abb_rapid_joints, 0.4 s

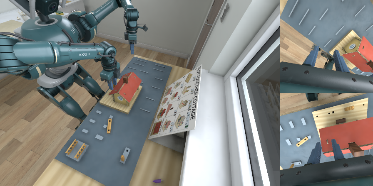R joints 127 22 -120 103 121 -70 66, 422 -71 183, 0 1 -100, -1 100 1, 30. L joints 131 51 -117 112 -65 87 83, 403 223 231, 2 -1 -100, 47 -88 2, 42. Torso joints 298. Base. Camera 710 -463 679, -21 62 -76, 93 37 5
T_ROB_R: MoveAbsJ [126.9,21.8,-120.5,103.3,121.5,-69.9,65.9], vmax, fine, tool0;
T_ROB_R: g_MoveTo 29.7;
T_ROB_L: MoveAbsJ [131.2,51.2,-116.5,112.5,-65.0,86.5,82.6], vmax, fine, tool0;
T_ROB_L: g_MoveTo 41.7;
Set_torso [297.9];
Set_base [0.0,0.0,0.0];

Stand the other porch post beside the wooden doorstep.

T_ROB_R: MoveAbsJ [124.2,31.0,-124.5,93.6,118.8,-74.6,49.1], vmax, fine, tool0;
T_ROB_L: MoveAbsJ [131.2,51.2,-116.5,112.4,-64.9,86.6,82.6], vmax, fine, tool0;
